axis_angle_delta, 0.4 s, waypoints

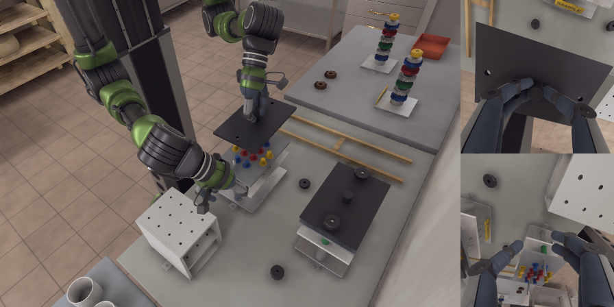R 475 -228 216, -7 25 -97, -90 -44 -5, 44, tips 0 -31 146, 12 30 147, -12 30 146. L 410 -11 290, -1 4 -100, 23 -97 -4, 14, tips 0 15 144, 12 -15 146, -12 -16 146. Base. Camera 784 -499 800, -49 48 -73, 77 64 -9

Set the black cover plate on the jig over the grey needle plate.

right position: 0.0 0.0 0.0; gripper: 4.5; thumb: 0.0 -0.1 0.0; index: 0.0 0.0 0.0; middle: 0.0 0.0 0.0
left position: 0.0 -2.1 -4.9; rotation: -0.45 0.15 0.88 0.1; gripper: 0.0; thumb: 0.0 -1.2 -0.5; index: 0.0 1.0 -0.4; middle: 0.0 1.1 -0.4
base: 0.0 0.0 0.0
